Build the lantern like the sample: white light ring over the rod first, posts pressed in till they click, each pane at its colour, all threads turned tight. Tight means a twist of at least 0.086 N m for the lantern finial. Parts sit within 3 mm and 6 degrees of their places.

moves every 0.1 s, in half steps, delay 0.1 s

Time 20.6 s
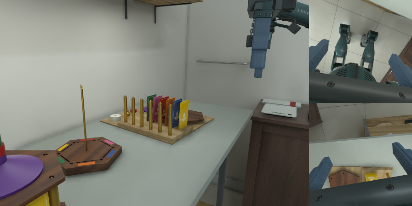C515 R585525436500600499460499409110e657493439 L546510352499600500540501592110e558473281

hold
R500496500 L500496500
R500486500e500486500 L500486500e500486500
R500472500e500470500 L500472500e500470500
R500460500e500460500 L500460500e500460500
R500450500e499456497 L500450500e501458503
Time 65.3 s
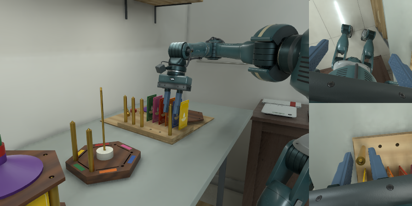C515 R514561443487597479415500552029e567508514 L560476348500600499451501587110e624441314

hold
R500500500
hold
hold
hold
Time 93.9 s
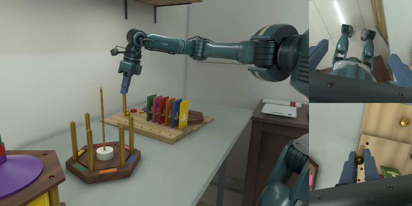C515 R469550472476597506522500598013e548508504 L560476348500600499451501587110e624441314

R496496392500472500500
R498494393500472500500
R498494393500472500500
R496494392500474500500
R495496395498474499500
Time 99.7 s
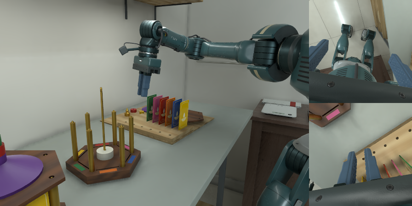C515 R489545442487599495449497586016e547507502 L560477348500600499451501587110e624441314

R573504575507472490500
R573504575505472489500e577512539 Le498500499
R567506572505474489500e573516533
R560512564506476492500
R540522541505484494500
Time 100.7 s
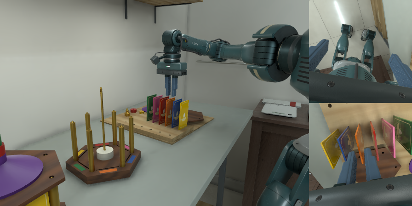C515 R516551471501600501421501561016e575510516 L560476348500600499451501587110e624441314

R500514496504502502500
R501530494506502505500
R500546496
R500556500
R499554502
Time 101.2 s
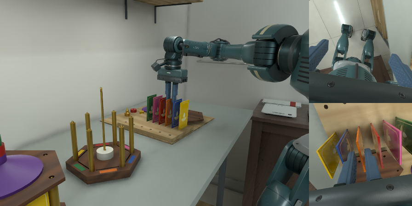C515 R516557470499600504422497562016e575510516 L560477348500600499451501587110e624441314

R499542502e504504500
R500522500 Le503496504
hold
R500500500
R500500500500500500484
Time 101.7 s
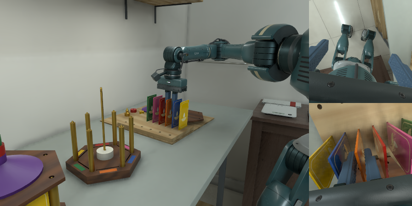C515 R516566471499600504422497562016e575509516 L560476348500600499451501587110e624441315

hold
hold
hold
hold
hold
hold
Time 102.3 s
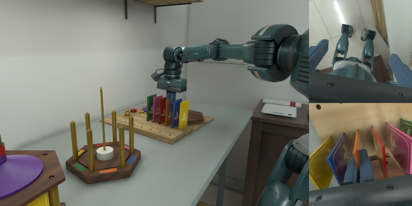C515 R516566471498600504422496562002e575509516 L560477348500600499451501587110e624441315

hold
R504480497
R502460496
R502440496e493508497
R497430492500502500500e486506498
R478434467500506500500e450500485
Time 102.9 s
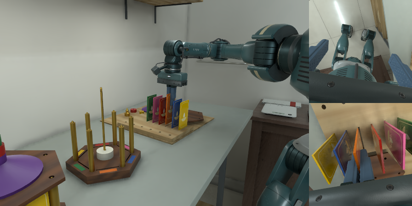C515 R516559470499600504422497562002e575510516 L560476348500600499451501587110e624441315

R460444439501510498500
R449456420501512498500
R448464413500512500500
R448466413499512502500
R447466412499512502500
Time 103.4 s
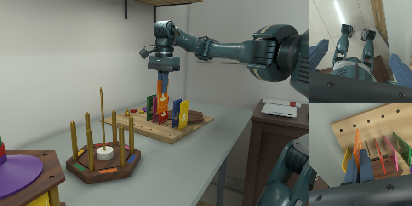C515 R508545456500600504427497568002e554508507 L560477348500600499451501587110e624441315

R447468412500512500500
R447466412500512500500e424476422
R447466412499512502500e434472420
R447466412499512502500
R447466412499512502500
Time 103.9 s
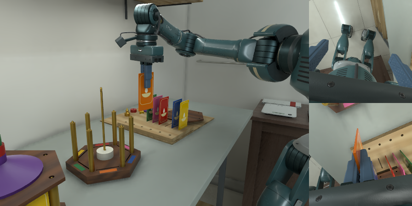C515 R493536432500600504435497576002e532502487 L560477348500600499451501587110e624441315

R447468412499512502500e455470408
R452466410499512502500e465458406
R458466407499514502500e477450405
R467468402499514502500e484454399
R474468401499512502500e490466396
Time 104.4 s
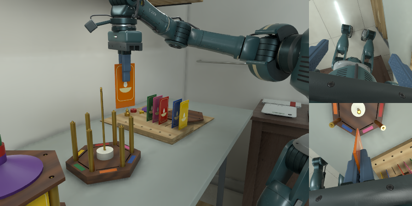C515 R479526404501600503445498584002e521492461 L560477348500600499451501587110e624440315

R482468398499512502500e497472390
R488472399499512502500
R491494403497514501500
R490526415497516501500
R488566456500514500500
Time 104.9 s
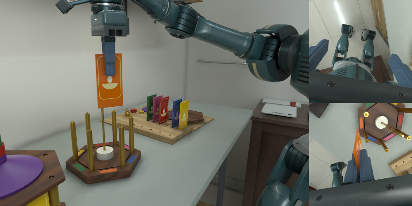C515 R475519379501600503455498589002e521486431 L560477348500600499451501587110e624441315

R487594498500512500500
R488604525498510499500
R489604532498508499500
R492600531498506499500
R493592528498506499500
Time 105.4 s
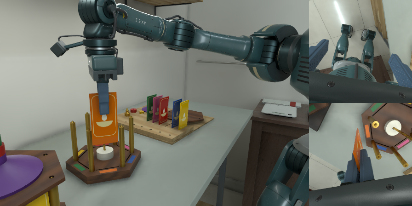C515 R472543375502600502467499594002e518497432 L560476348500600499451501587110e624441315

R493572523500506500500
R495550515500504500500
R498524508
hold
hold
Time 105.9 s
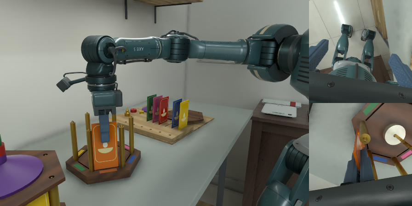C515 R470560380502600502471499596002e517505438 L560477348500600499451501587110e624441315

hold
R500504504501500498500
R501508512500500496500
R499508515
R498506513
R498506508
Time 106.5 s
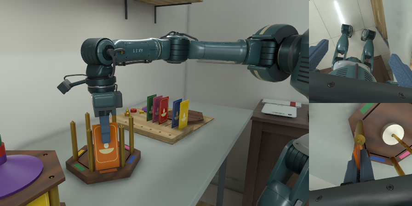C515 R470562382504600502471500596002e517506439 L560477348500600499451501587110e624441315

R498506504
R498504504
R497502505
R499502506
R500502504
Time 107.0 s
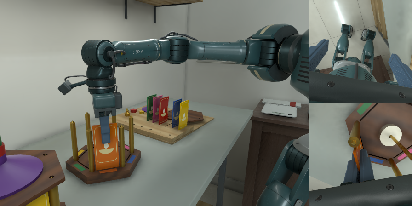C515 R470563384504600501471500596002e517506441 L560477348500600499451501587110e624441315

R499500502
R501502498
R499502497501500503500
R499502497500500504500
R501504498
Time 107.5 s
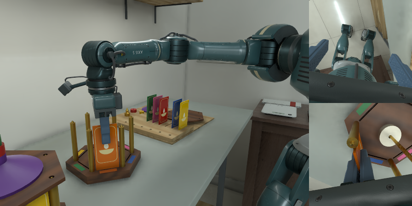C515 R470563384503600501471500596002e517506441 L560477348500600499451501587110e624441315

R503508499
R504512502497500501500
R501512503
R501508503496500498500
R501506503
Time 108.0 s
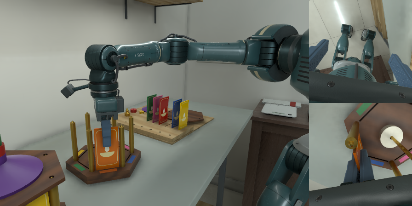C515 R470565384502600500471500596002e517507443 L560477348500600499451501587110e624441315

hold
hold
R500502500500500500516
hold
hold
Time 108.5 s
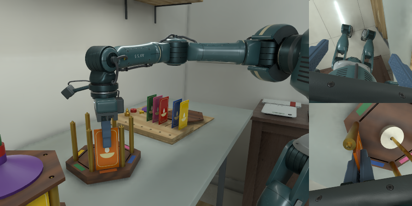C515 R470566384502600499471502596006e517508443 L560477348500600499451501587110e624441315

R500500500
hold
hold
R500488500
R500466500
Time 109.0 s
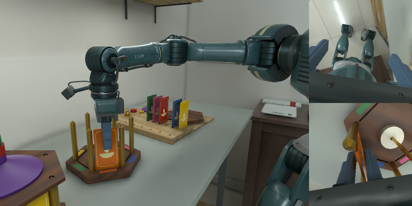C515 R470566385502600499471501596018e517508443 L560477348500600499451501587110e624441315

R498438499
R498416499
R514422518500496500500
R537454553501488498500
R551484580501484498497
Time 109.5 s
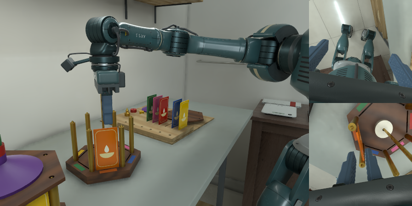C515 R472549387502600499468502595018e517501445 L560477348500600499451501587110e624441315

R558500588500480500500
R562506589501480498500
R561506591501480498500e539502603
R561506591501480498500
R562506589501480498500
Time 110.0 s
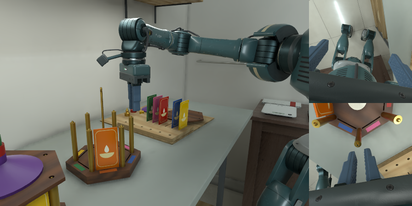C515 R486548409501600499453501589015e524501473 L560477348500600499451501587110e624441314

R562506589501480498500
R561506591500480500500
R559506590500480500500
R559506590501480498500
R560506588501480498500
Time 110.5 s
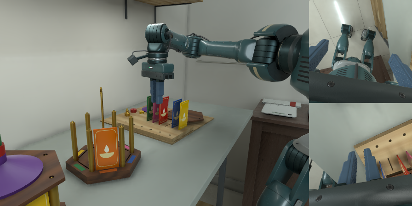C515 R503549436501600500436501577015e541505497 L560477348500600499451501587110e624441314

R560506588500482500500
R556506587500482500500
R553504583503482499500
R546504571503484499500e579524529
R535504552500488500500
